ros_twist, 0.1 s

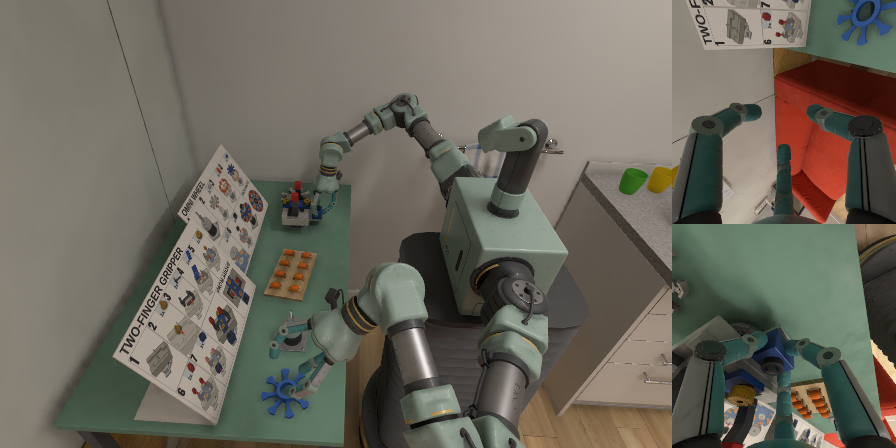R 459 -440 863, 14 15 -98, -49 87 7, 32, tips 0 -30 146, 7 4 146, -29 17 146. L 459 342 1100, 68 20 -71, -55 -50 -67, 59, tips 0 38 146, 32 -19 147, -32 -19 147. Base. Camera 384 699 1711, 1 -78 -62, -100 -4 3

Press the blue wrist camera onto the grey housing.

right_twist: {linear: {x: -0.001, y: 0.008, z: -0.016}, angular: {x: 0.00, y: 0.00, z: 0.00}}
right_gripper: {position: 0.017}
right_thumb: {thumb_x: 0.000, thumb_y: 0.000, thumb_z: 0.000}
right_index: {index_x: 0.007, index_y: 0.003, index_z: 0.011}
right_middle: {middle_x: 0.000, middle_y: 0.000, middle_z: 0.000}
left_twist: {linear: {x: 0.000, y: 0.000, z: 0.000}, angular: {x: 0.00, y: 0.00, z: 0.00}}
left_gripper: {position: 0.060}
left_thumb: {thumb_x: 0.000, thumb_y: 0.000, thumb_z: 0.000}
left_index: {index_x: 0.000, index_y: 0.000, index_z: 0.000}
left_middle: {middle_x: 0.000, middle_y: 0.000, middle_z: 0.000}
cmd_vel: {linear: {x: 0.000, y: 0.000}, angular: {z: 0.00}}
